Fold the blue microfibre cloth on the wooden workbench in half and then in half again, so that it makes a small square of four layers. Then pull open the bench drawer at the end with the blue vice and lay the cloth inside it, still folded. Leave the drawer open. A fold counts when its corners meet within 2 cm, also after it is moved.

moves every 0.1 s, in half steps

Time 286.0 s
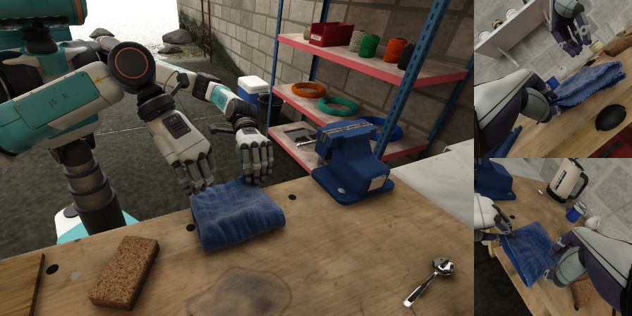C535 R482578344507599508573500432030t515525622i521570623m504570623r488571619l472572608e389554322 L509593360511574434487567573003t515465624i521444621m503449625r487452620l472446607e472583484

Lt500496498i500505498
Ll500503499
Ll500504499
Li499495502
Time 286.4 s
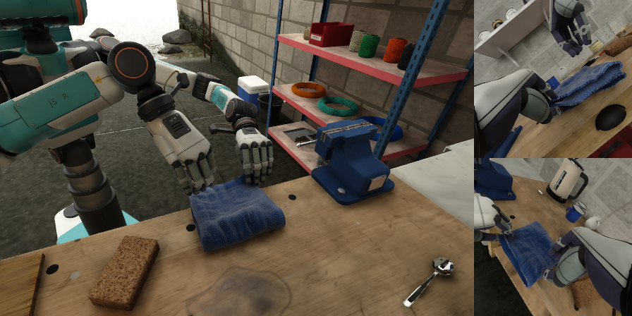C535 R482578344507599508573500432030t515525622i521570623m504570623r488571619l472572608e389554322 L509593360511574434487567573003t515466623i522446621m503450624r487452620l472449606e472583485

hold
hold
Li500501500
Li500504499
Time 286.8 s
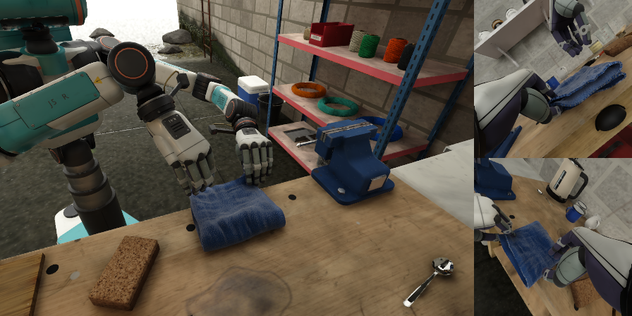C535 R482578344507599508573500431030t515525622i521570623m504570623r488571619l472572608e389554322 L509593360511574434487567573004t515465623i521441622m503450624r487452620l472450606e472583484

hold
R500498500 L500500500i500504499
R501498501 L501500501
hold
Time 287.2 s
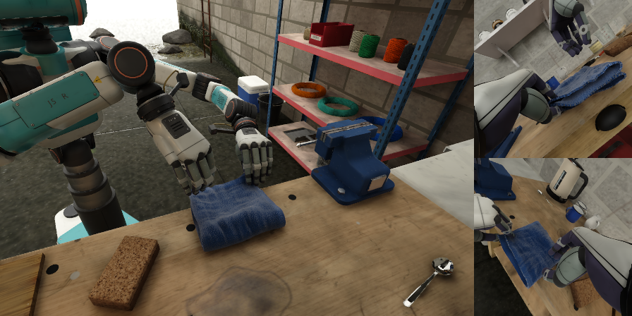C535 R482577344507599508573500432030t515525622i521570623m504570623r488571619l472572608e389554322 L509593360512574434487567573003t515465623i521444621m503450624r487452620l472450606e472583484

Li500504499
hold
Li500504499
Li500505499
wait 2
Li500505499
hold
L496498499t500493498i499502499
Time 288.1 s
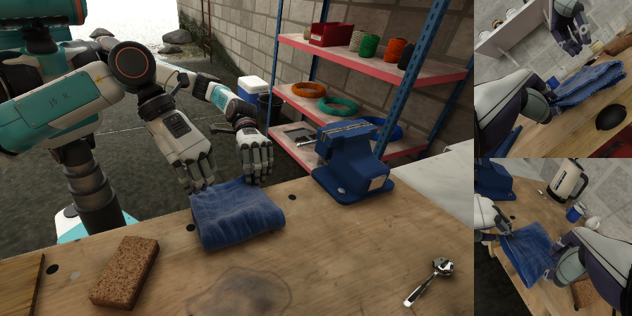C535 R482578344507599508573500432030t515525622i521570623m504570623r488571619l472572608e389554322 L509593360512574434487567573002t515466623i522447621m503450624r487452620l472450606e472583484

Lt502478491i498510496m501508496
Lt504464482i498517493m502512494
R500500500 Lt506458474i498522489m502514492
Lt506459475
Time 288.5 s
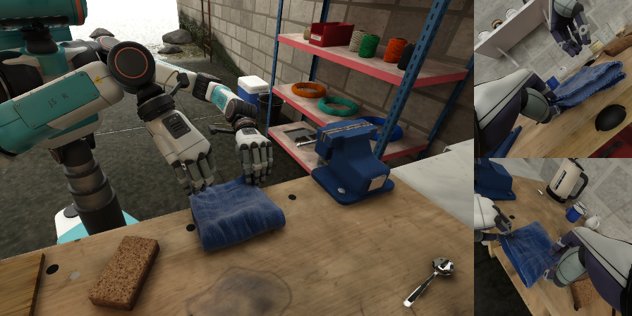C535 R482578343507599508573500432030t515525622i521570623m504570623r488571619l472572608e389554322 L509593360511574434487567573000t515462623i520446621m502452623r487452620l472450606e472583484

hold
L499494501
R500498500 L501490499
R499498499 L500482494
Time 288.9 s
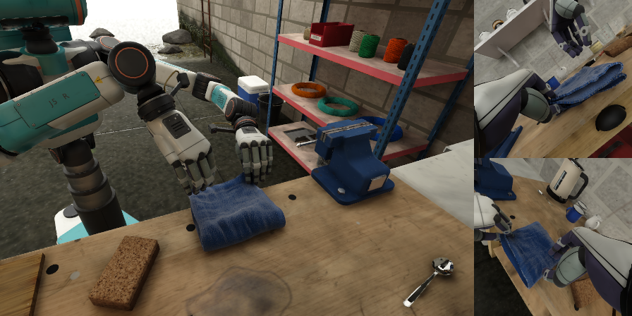C535 R482578344507599508573500432030t515525622i521570623m504570623r488571619l472572608e389554322 L509593361512574434487567573000t516461622i522446621m504451624r487452620l472450606e472583485

L500476492
L502476491
R500500500 L504478490
L505478488e506484487
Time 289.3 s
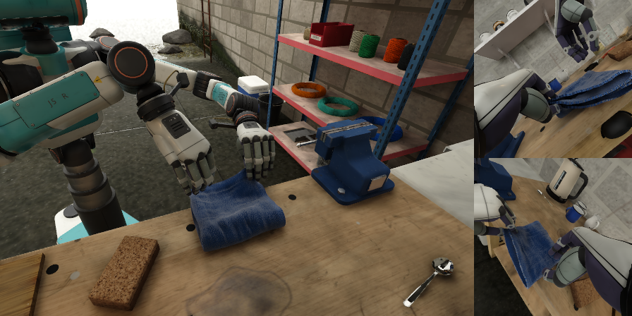C535 R482577344507599508573500432030t515525622i521570623m504570623r488571619l472572608e389554322 L510588359511574434487567573000t516461622i522446621m504451624r487452620l472450606e473581482

R500500503 L505482488
L504488490
L504494490
R499498499 L501496493
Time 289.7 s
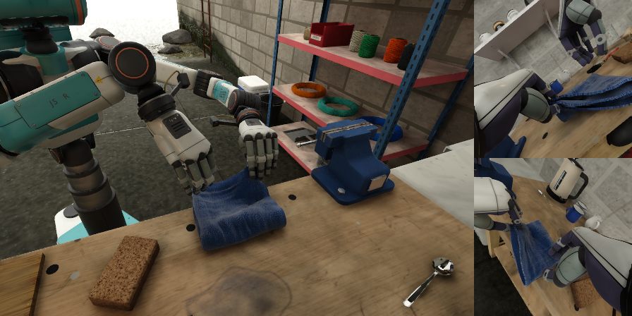C535 R482578344507599508573500432030t515525622i521570623m504570623r488571619l472572608e389554322 L511585356511574434487567573000t516461622i522446621m504451624r487452620l472450606e474579479

hold
L500498500
hold
hold
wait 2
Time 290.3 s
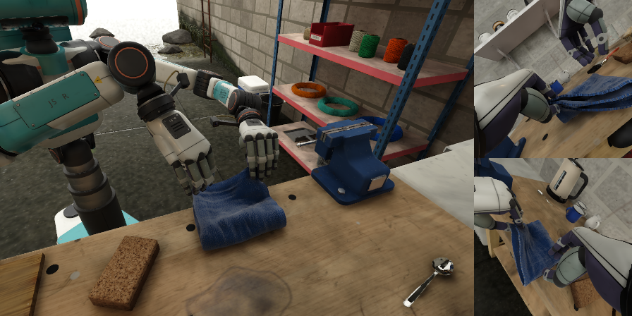C535 R482578344507599508573500432030t515525622i521570623m504570623r488571619l472572608e389554322 L511585355511574434487567573000t516461622i522446621m504451624r487452620l472450606e474579479

L501498501
hold
R499498501
hold
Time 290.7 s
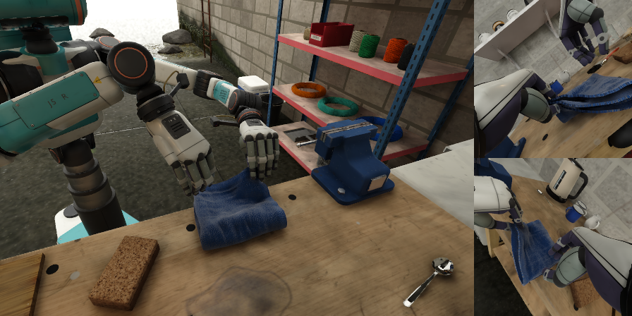C535 R482578343507599508573500431030t515525622i521570623m504570623r488571619l472572608e388554322 L511585355511574434487567573000t516461622i522446621m504451624r487452620l472450606e474579479

R499500501 L500500500
R501500501 L503500503
R501498501
R499498504499500499500t500497500i500503501m500503500r500502500l500503500 L500500503
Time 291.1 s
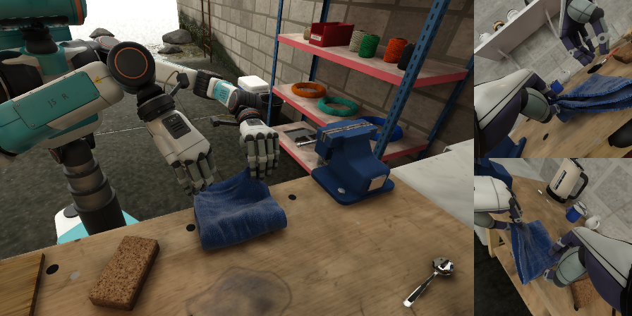C535 R482578344507599508573500432030t515525622i521570623m504570623r488571619l472572608e389554322 L511585355512574434487567573000t516461622i522446621m504451624r487452620l472450606e474579479

R493500507494498495500t500493500i500506501m500506500r500506500l500506499 L497502506
R488502511488498489500t500491500i500508500m500508500r500508500l500509499 L496504510
R481502518483496482500 L495504512
R476504527479492476500 L495506514
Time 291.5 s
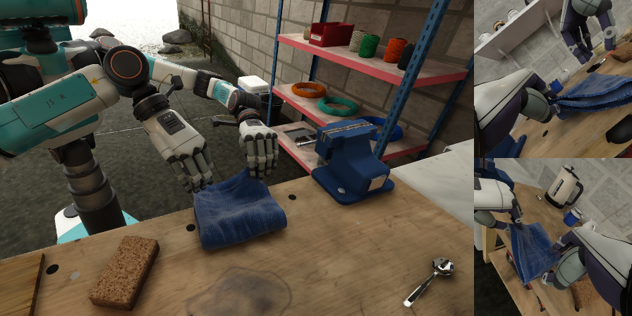C535 R480578346515599499574488434045t515518622i521578623m504578623r488578619l472580607e386556320 L511586357511574434487567573000t516461622i522446621m504451624r487452620l472450606e474579481

R475508531476492473500 L497506516
R478510531475492474500e479512487 L498506514
R480516525475492474500e481514491 L499508513
R483518522475492474500e484522494 L498508511
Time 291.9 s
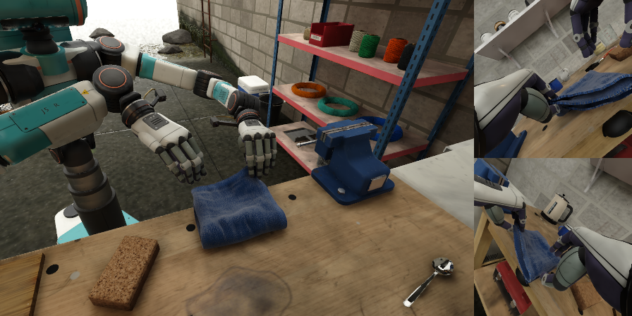C535 R476580352536592482573461443047t515516622i521579623m504579623r488579619l472581607e381560317 L511588360511574434487567573000t516461622i522446621m504451624r487452620l472450606e473580484

R484524521475492474500e486528495 L498504511
R487530521475492474500e489532498 L499506510
R490530518477492474500e490534499 L498506509
R491528513479494476500e490532499 L498506509
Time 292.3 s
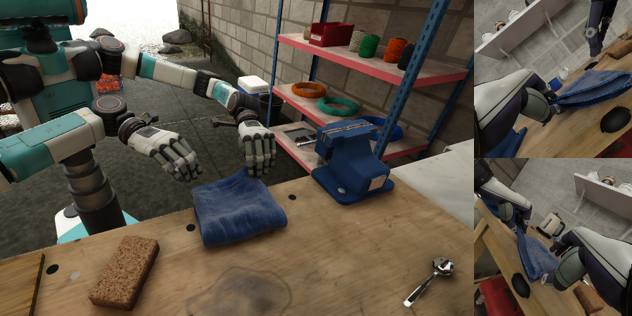C535 R474585355552580470567440456047t515516622i521579623m504579623r488579619l472581607e378566317 L511589362511574434487567573000t516461622i522446621m504451624r487452620l472450606e473581486

R493522510484494482500 L498504509
R496512507488496489500 L499502507
R497506500 L499504501
hold
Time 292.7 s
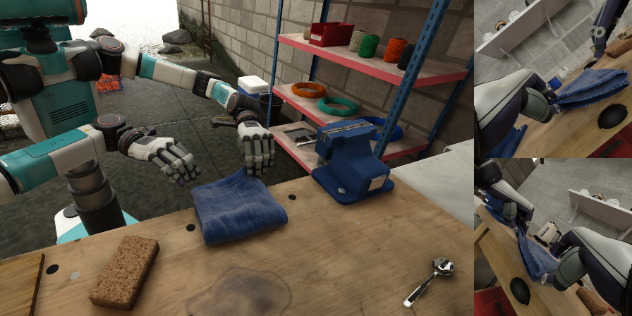C535 R473589357562569464560428466047t515516622i521579623m504579623r488579619l472581607e377570317 L510591364511574434487567573000t516461622i522446621m504451624r487452620l472450606e472582487

hold
hold
hold
L497496500t505463477i498522490m501513493
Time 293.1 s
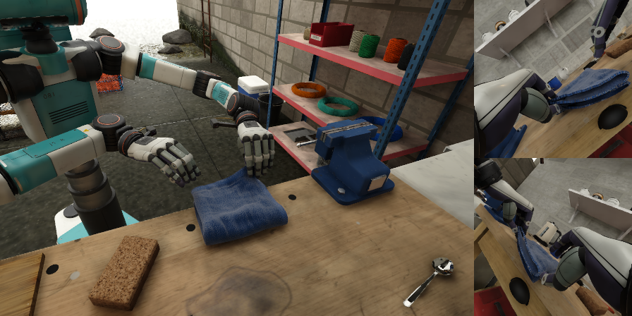C535 R473589357562570464560428465047t515516622i521579623m504579623r488579619l472581607e377570317 L510590364511574434487567573000t516461622i522446621m504451624r487452620l472450606e472582487

L496494502t503474486i498513495m501505496r500494501l499495501
L497494503t500495496i499499500m500492499r500487500l499490502
L499494501t499507500i500491502m499487500r500485500l501487502
R500500500 L499494501t500509500i501491502m499487500r500489499l501490501
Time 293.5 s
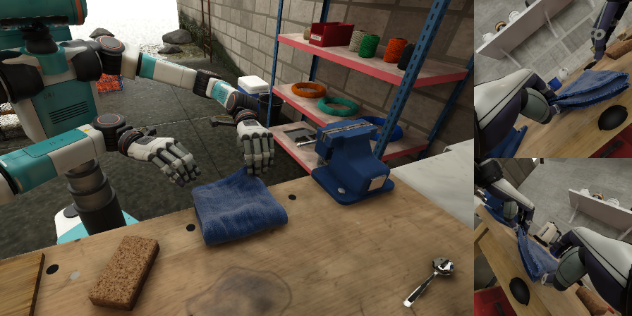C535 R473589357562570464560428466047t515516622i521579623m504579623r488579619l472581607e377570317 L510590364512574434487567573001t515461621i521443622m504447623r487444620l471444607e472581488

L497494503t500509500i501492501m500488499r500494499l501495500
L497496503t500505500i500497500m500495499l501498500
L497496503t500501500m500499500l501497500
L497498503i500501500l500497500
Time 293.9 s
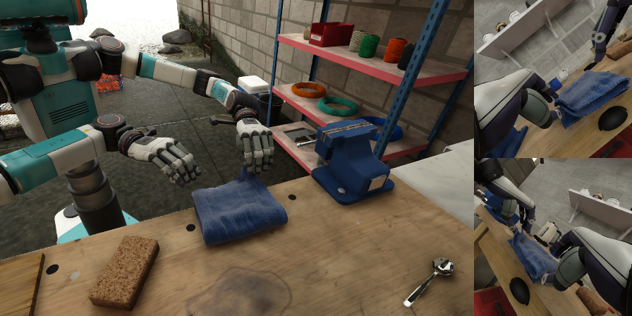C535 R473589357562570464560428466047t515516622i521579623m504579623r488579619l472581607e377570317 L509589364511574434487567573020t515470622i521435623m504434623r487436619l473436608e472581488

L499498504t500499500
Lt500499500m500501500l499498500
Ll500500499
R500500500 L500500500
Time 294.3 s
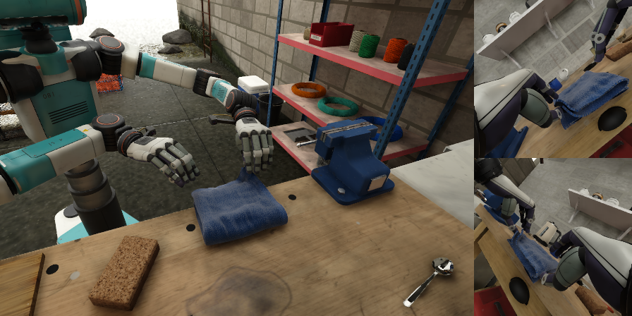C535 R473589357562570464560428465047t515516622i521579623m504579623r488579619l472581607e377570317 L509588365511574434487567573019t515469622i521436623m504436623r487436619l472433608e472581489

R501500501
hold
L501498501t500502500i500498500m500498500r500498500l500499501
L503498500t500505500i500495500m500495500r500494500l500494501
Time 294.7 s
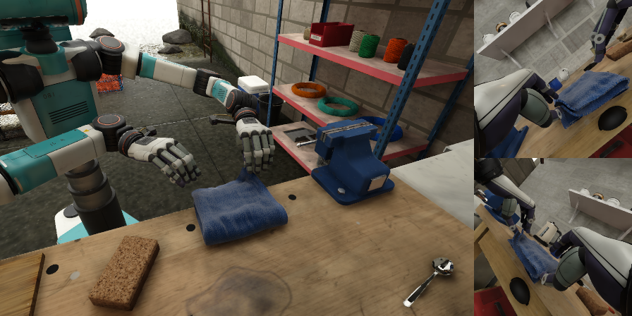C535 R473589357562570464561428466047t515516622i521579623m504579623r488579619l472581607e377570317 L510588365512574434487567573019t515469622i521436623m504436623r487435619l472434607e472581489

L504500498t500508500i500491500m500491500r500491500l501494500
L510500498497502500500t500511500i500489500m500490500r500489500l500489499
L514502496497506500500t500512500i500489499m500489499r500489500l500490499
L517502499496506499500m500492500l500491499
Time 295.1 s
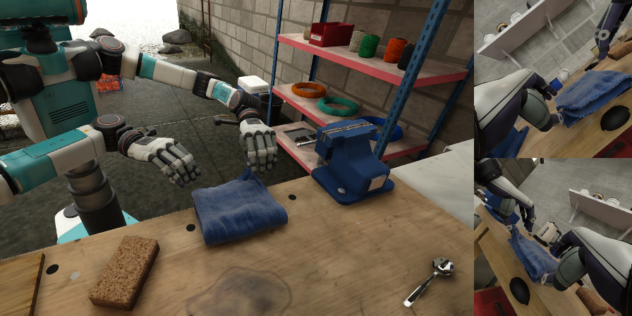C535 R473589357562570464560428466047t515516622i521579623m504579623r488579619l472581607e377570317 L512589364510573433489568573041t515480622i521424623m504425623r487424619l472423607e472583486

L517502502496504499500l500495499
L517502505496504499500
L516502506496506499500
R500498500 L517500508494506500500
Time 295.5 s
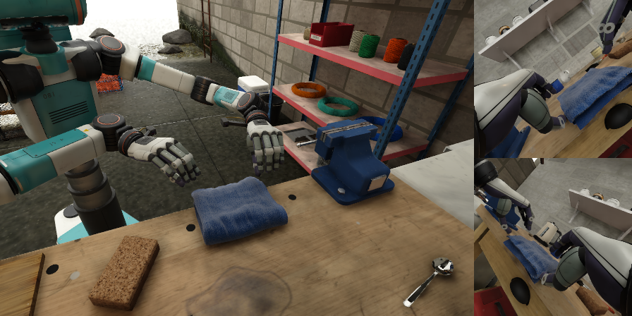C535 R473589357562570464561428466047t515516622i521579623m504579623r488579619l472581607e377570317 L516589365508571430492570571050t515485622i521420623m504420623r487420619l472418606e470587484

L518500510494506500500
L513498515496506499500
L511496518496504499500
L507496522496504499500
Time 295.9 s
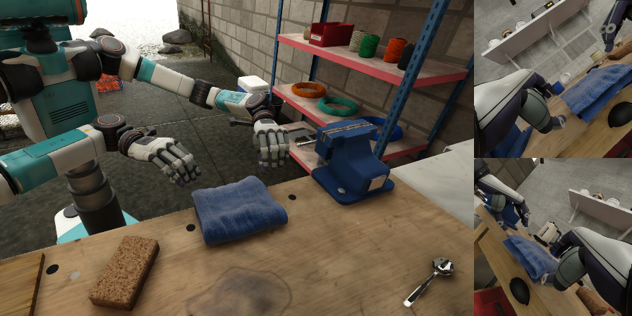C535 R473589357562570464560428465047t515516622i521579623m504579623r488579619l472581607e377570317 L519589368505568427495573568050t515485622i521420623m504420623r487420619l472418606e469590482

L504498522496506499500e498502511
L502498515e499498510
L499498507
hold
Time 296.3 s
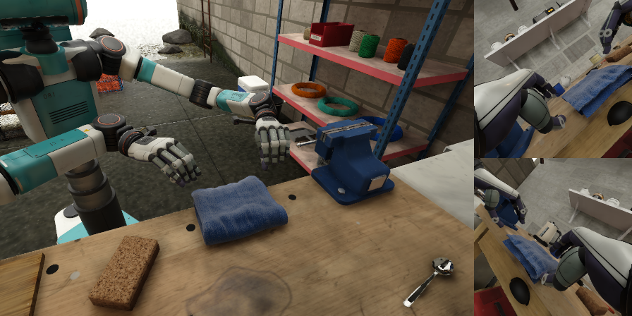C535 R473589357562570464560428466047t515516622i521579623m504579623r488579619l472581607e377570317 L519589371504567426497574567050t515485622i521420623m504420623r487420619l472418606e469590484

hold
R502506504497502494500 L492506500494498500500t500502500i500498500m500498499r500498500l500498500
R506512508494504489500 L483514501489494501500t500504500i500496500m500496499r500496500l500496499
R515518511492508485500 L476524500484490499500m500496500
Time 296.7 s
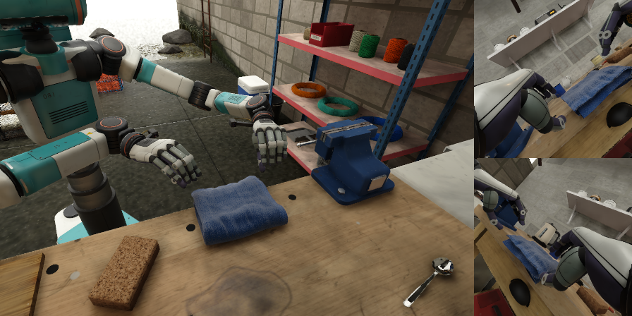C535 R474590358564566461557425466047t515516622i521579623m504579623r488579619l472581607e379573318 L518590371505564423496577564053t515487622i521419623m504418622r487418619l472417606e467593485

R520522510489512482500 L469532496483488498500
R523522507488514484500e537526531 L464536486483490498500
R524514500489514485500e534516528 L468532479486490498500
R525508493494510492500 L476528473490492499500
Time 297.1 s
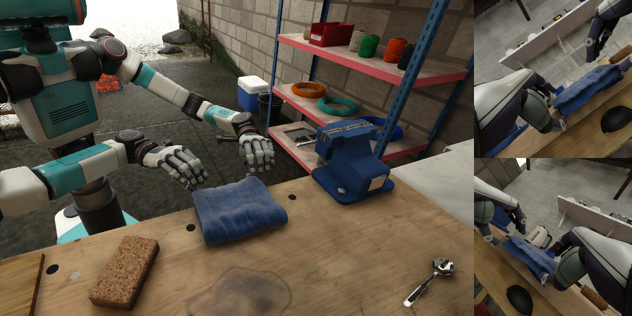C535 R479594358567554449544416468047t515516622i521579623m504579623r488579619l472581607e386578325 L511598368512554417492584553058t515489622i521417623m504416623r487416619l472414605e459606486

R522504490 L484518473494496500500
R518498489501502501500 L493506475499498499500
R515496489 L497498479
R511492488504500504500 L499488486
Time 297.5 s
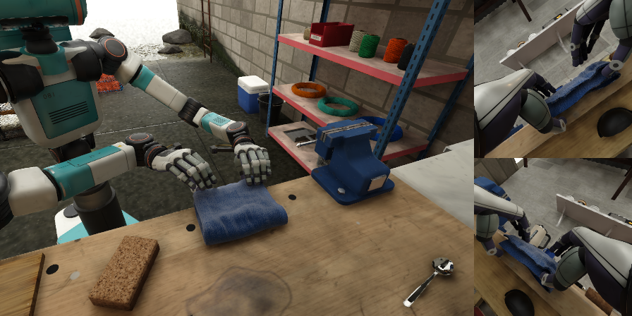C535 R484595356566554448543416467047t515516622i521579623m504579623r488579619l472581607e388579326 L509600362515552416491586551058t515489622i521417623m504415623r487416619l472414605e458609481

R507492490507500507500 L500484492504500501500
R502490491506500508500 L496482499507500501500
R504488493506500511500 L495482506507500501500
R504486496508500510500 L495482506511500502500
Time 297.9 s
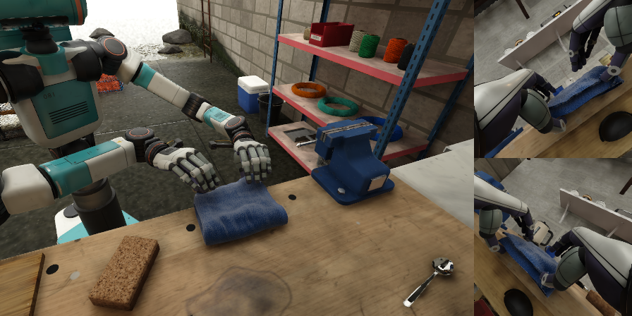C535 R485593354562561451548421462047t515516622i521579623m504579623r488579619l472581607e387576325 L508596362514555418490583554058t515489622i521417623m504415623r487416619l472414605e462603484

R503488497508500510500e501482496 L496482504514500502500
R503488497509500511500e501480496 L497480503514500502500e539424522
R501488499509500511500 L497478500516502503500e539416516
R501490499508500510500 L501478496519502503500e534416507
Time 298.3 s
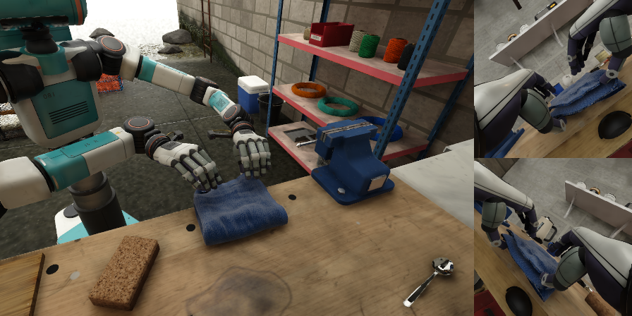C535 R485591353557569455554428457047t515516622i521579623m504579623r488579619l472581607e388573324 L508593362513565425489576564058t515489622i521417623m504416623r487416619l472414605e470587489

R501490499505500507500 L503480494519500503500
R500490497503500506500 L503482494514498502500
R501492499503500503500 L503486494510498501500
R500494500501500501500 L500490497504500501500
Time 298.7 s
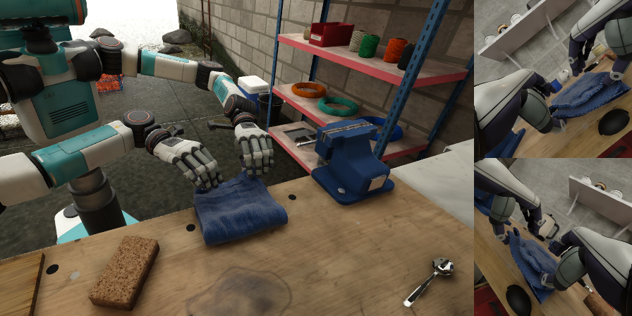C535 R486589353554573458557431455047t515516622i521579623m504579623r488579619l472581607e388571324 L509589362512573432487569572058t515489622i521417623m504416623r487416619l472414605e475572488

hold
hold
L499498499
hold
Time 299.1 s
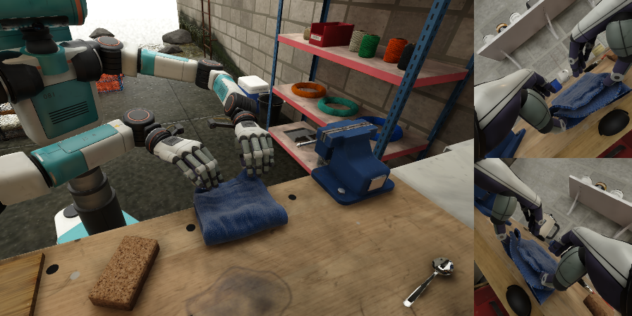C535 R486589353554573458558432455047t515516622i521579623m504579623r488579619l472581607e388571324 L508589361511573433487568572058t515489622i521417623m504416623r487416619l472414605e475572488

hold
L500500500
hold
R499500504 L500500503
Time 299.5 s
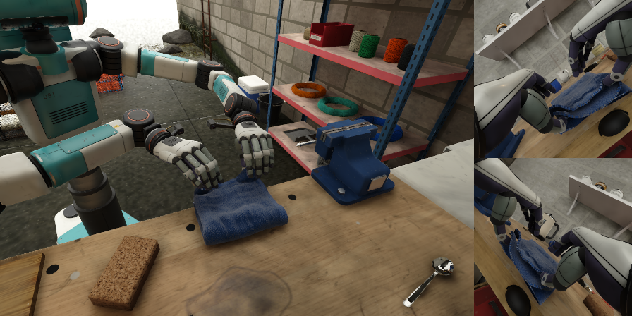C535 R486589353554573457557432455047t515516622i521579623m504579623r488579619l472581607e388571324 L509589361511573433487568572058t515489622i521417623m504416623r487416619l472414605e475572487

R499500504
hold
hold
R497500503t500503500i500498500m500498500r500499500l500498500 L500500500503500500500t500499500i500504500m500502500r500502500l500502500
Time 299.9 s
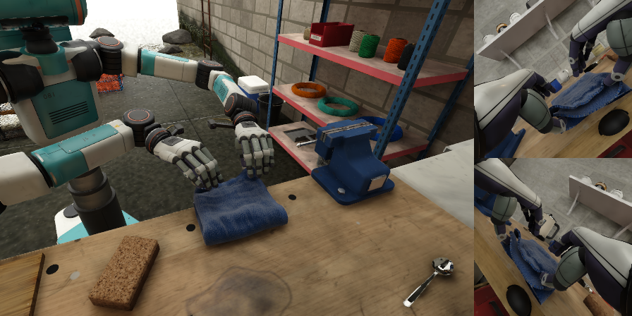C535 R486589353554573458557432455047t515516622i521579623m504579623r488579619l472581607e388571324 L509589361511573433487568572058t515489622i521417623m504416623r487416619l472414605e475572488

R496502504t500506500i500495500m500495500r500495500l500495501 L501502499t500496500i500507500m500505500r500505500l500504501
R496504504503500503500m500495500l500496501 L501500496503500500500i500507500l500503501
R496504502505500507500t500505500i500495500m500494500r500496500 L501500496t500496500i500506500m500505500r500505500l500499500
R497504500506500508500t500504500i500496500m500494500r500496500l500496500 L500500497i500505500m500505500r500505500l500501500
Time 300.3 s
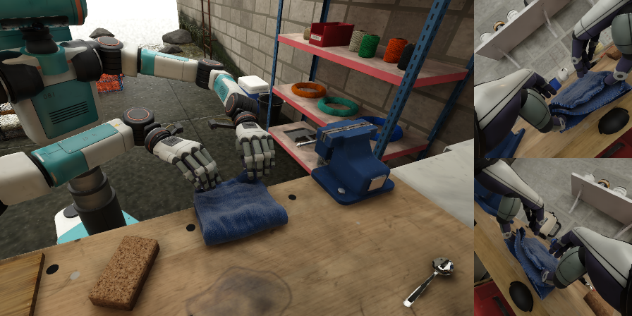C535 R485591354551576459560435454035t515522622i521573623m504573623r488574619l472577607e388572324 L509590361512574434487567573047t515485622i521424623m504421623r487421619l472417606e475571487

R499502501505500507500t500504500i500496500m500494500r500496500l500495500 Lt500498500i500504500m500505500r500505500l500504501
R497502503505500507500t500504500i500496500m500494500r500496500 L500502500t500498500m500505500r500505500l500503501
R496502502506500505500t500504500i500496500m500494500r500496500l500495500 L499502501t500497500i500503500m500505500r500505500
R496504502506500505500t499505500i500496500m500494500r500496500l500493500 L499502504t500496500m500505500r500505500l500503501
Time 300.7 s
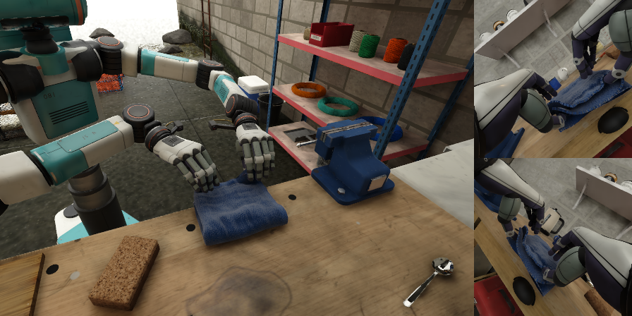C535 R485592354548580463563440451025t516527622i521568623m504565623r488569619l472571607e388572324 L509591361512574434487567573039t515482622i521429623m504427623r487428619l472420607e475572486

R496506502t499505500i500496500m500494500r500496500l500493500 L497502506m500505500r500505500l500505501
R496502504501500501500t500505500i500496500m500494500r500496500l500493500 L497502506t500496500i500502500m500505500r500505500
R496504504t500505500i500496500m500494500r500496500 L499504504t500495500i500502500m500505500r500505500l500505501
R496504504t500505500i500496500m500494500r500496500l501497500 L500504506m500505500r500505500l500505500
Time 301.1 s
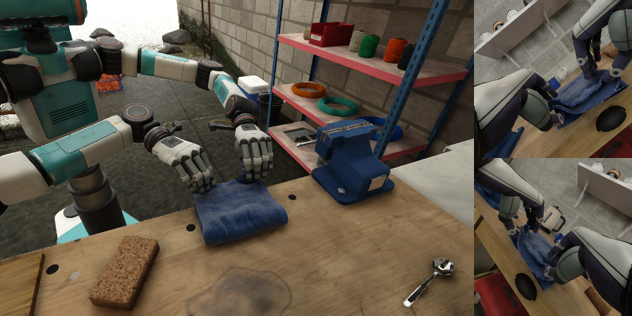C535 R483593355546581464564441450013t515533622i521564623m504558623r488564619l472563607e388572324 L509591362512574434487567573030t515478622i521431623m504433623r487434619l472426608e475572487

R496502504t500505500i500496500m500494500r500496500l501497500 L499504507t500495500i500502500m500505500r500505500l500505500
R497502503t500505500i500496499m500494500r500496500 L500504506t500495500i500502500m500505500r500505500l500504500
R497502503t500505500i500495499m500494500r500496500l500498500 L499502504t500495500i500502500m500505500r500505500l500506500
R496500502t500505499m500494499r500496500l500497500 L497502503t500495500i500502500m500505500r500505500l500506500
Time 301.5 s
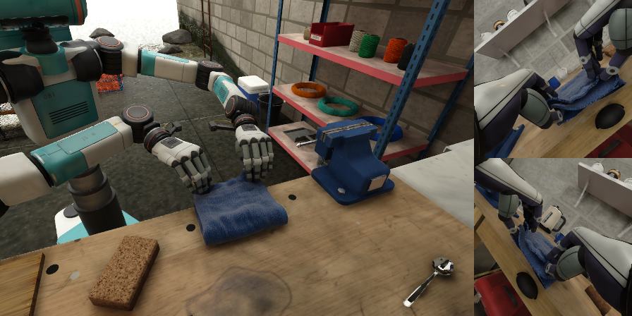C535 R483594356546581464564441450002t515537623i521558622m504551624r488560619l473560607e388573324 L509592363512574434487567573021t515472622i521433623m504439623r487440619l472432608e474573488

Rt500506499i499500500r500496500 L496502504t500495500i500502500m500505500r500505500l500506500
Rt500506499i500499500m500496499r500496500l500497500 L497502503t500495500i500502500m500505500r500505500l501505500
Ri500496499r500496500l500497500 L497502503t500495500i500502500m500505500r500505500l501504500
Rt500507499r500496500l500497500 L499502501t499495500i500502500m500505500r500505500l500505500
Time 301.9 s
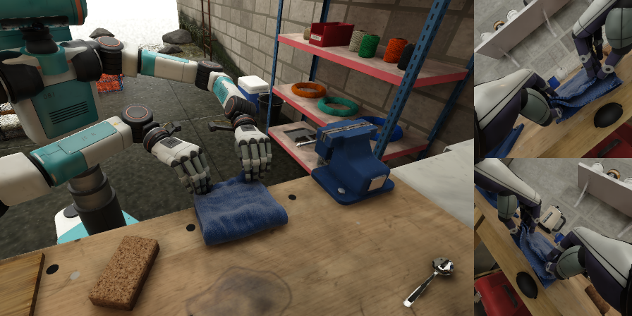C535 R483593356546581464564441450000t516539623i521556621m504551624r488555619l472557607e388573324 L508593364512574434487567573011t516467622i521435623m504445623r487446619l473438608e474574489

Ri500495499r500496500l500496499 Lt499495500i500503500m500506500r500505500l500505500
Rt499507499i500495499r500496500l500496499 Lt500495500m500506500r500505500l500505499
Rt499502499i500495499r500496500l500496499 Lt500494500i500503500m500506500r500504500l500506499
Rt499504498i500499500r500496500l500499500 Lt500493500i500503500m501505499
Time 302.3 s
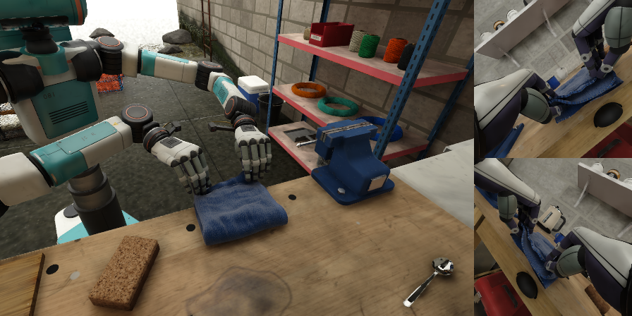C535 R483593356546581464564441450000t516540623i521551620m503552625r488550619l472552606e388573324 L509593364512574434487567573006t515464623i521438623m503448625r487451620l472445607e474574489

Rt501519492i499493498m501491496l500498500 Lt500492499i500503499l500501500
Rt504532482i498486493m502487493l500498500 Li500504500
Rt506541473i498480490m502484491 Lt500496498l500502500
Rt506538474 Li500501500l500504499
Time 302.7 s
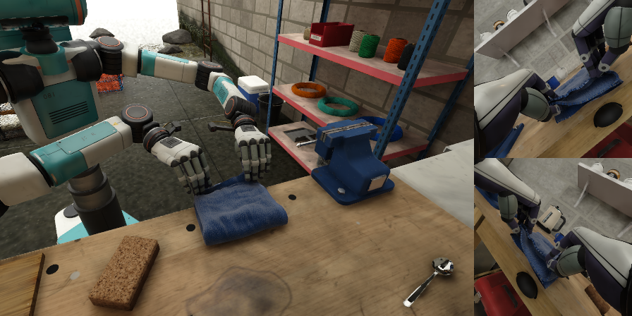C535 R483593356546581464564441450000t516547621i523552620m503548623r488548619l472550606e388573324 L508593364512574434487567573004t515463624i521441622m504448625r487452619l472447607e474574489

Rt506535476m503488493 Li500502499
Li500505499l500503499
L499498501i500503499m500505498
R499498501e503492500 Li500498501
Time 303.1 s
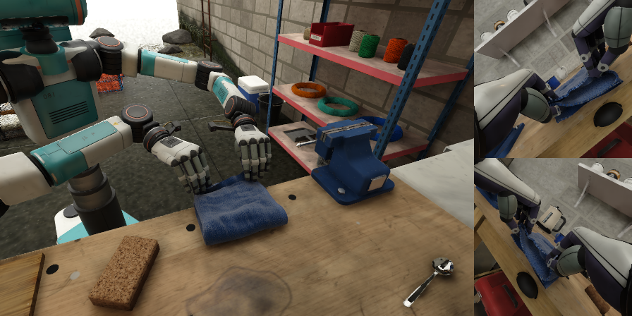C535 R483593356547581464564441450000t516547621i522554621m504549624r488548619l472550606e388573324 L508593364512574434487567573004t515464623i521443622m504449625r487452619l472450606e474574490

L500498500i499500500
Li500504499
hold
L499500499
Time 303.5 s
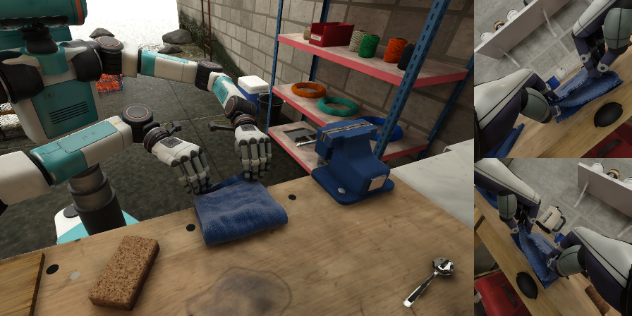C535 R483593356546581464563441450000t516547621i522554621m504549624r488548619l472550606e388572324 L509593364512574434487567573003t515465623i522444621m504449625r487452619l472451606e474574489

Li500505499
hold
L500498503i500505498
Li499506498
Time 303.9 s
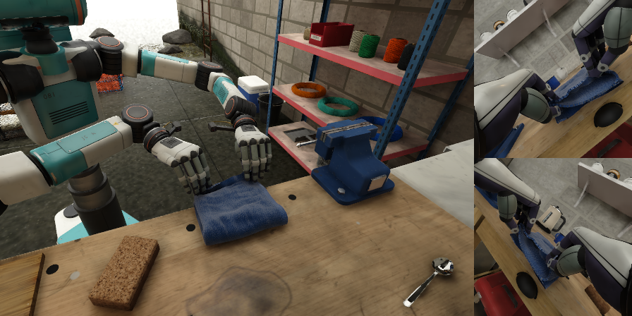C535 R483593356546581464563441450000t516547621i522554621m504549624r488548619l472550606e388572324 L509593364512574434487567573003t515465624i522446621m504449625r487452619l472451606e474574489

Li499505498
R499498499 Li499502499
hold
Lt501487496m500506497
Lt503472488i499510497m501510495
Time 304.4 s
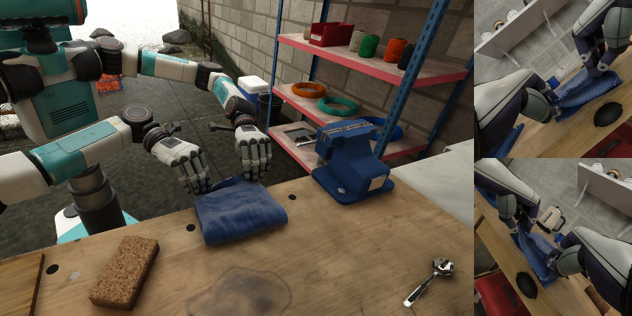C535 R483593355546581464564441450000t516547621i522554621m504549624r488548619l472550606e388572324 L509593364512574434487567573002t515465623i521445621m504449625r487452619l472451606e474574489

Lt505460477i499517493m502514492
Lt506459474i498520491m502515491
Rt504530481i498482492m501491495r499503501l499503501
Rt501507494i499500499m500510501r499511502l497512502
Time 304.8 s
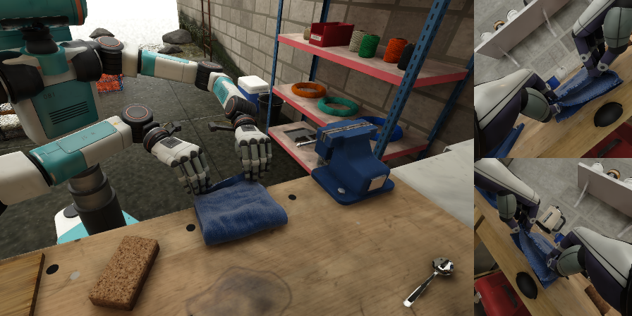C535 R483593355546581464564441450000t516547621i522554621m503549623r487549620l472551606e388572324 L509593364512574434487567573000t517462623i522446621m504450624r487452619l472451606e474574489

Rt499477501i501521503m499524501r498531502l498525501
Rt499466502i500524502m500534500r499534500l501531499 Lt505460475i497520491
Rt499460502i499523501m501526499r501523498
R500500500t499478500i499514500 L500500500m501515492
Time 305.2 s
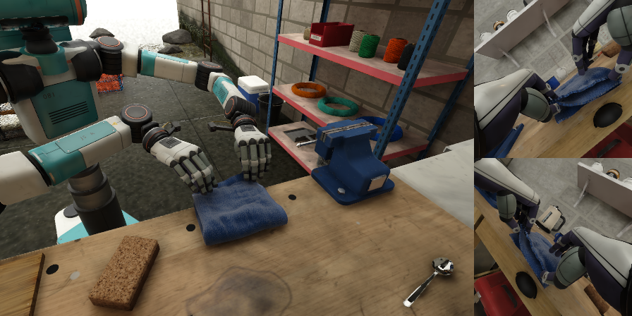C535 R483593355546581464563441450050t515514623i521579623m504580623r487582620l472582606e388572324 L508593363511574434487567573000t517461623i522445621m505450624r487452619l472451606e474574489

R501500501t500492499m501505499r501502499 L501498501i497521491
hold
Rt500501500m500501500r500501500l500501500 Lt505459474
R499498501499500499500 Lt505458474i497521490
